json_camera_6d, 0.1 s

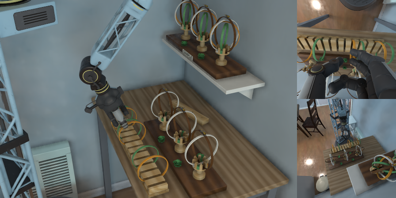R -109 93 1342, 37 72 60, -38 -47 80, 16, tips 0 -21 176, 30 18 178, 0 19 178, -30 -25 119. Base. Camera 949, 0 -86 -51
{"arm": {"position": [-0.109, 0.093, 1.342], "rotation": [-0.851, 0.515, -0.097, -0.376, -0.472, 0.798], "gripper": 0.016, "thumb": [0.000, -0.021, 0.176], "index": [0.030, 0.018, 0.178], "middle": [0.000, 0.019, 0.178], "ring": [-0.030, -0.025, 0.119]}, "base": [0.000, 0.000, 0.000]}

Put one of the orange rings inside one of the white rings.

{"arm": {"position": [-0.129, 0.094, 1.366], "rotation": [-0.856, 0.507, -0.102, -0.374, -0.470, 0.799], "gripper": 0.016, "thumb": [0.000, -0.021, 0.176], "index": [0.030, 0.018, 0.179], "middle": [0.000, 0.019, 0.179], "ring": [-0.030, -0.025, 0.119]}, "base": [0.000, 0.000, 0.000]}
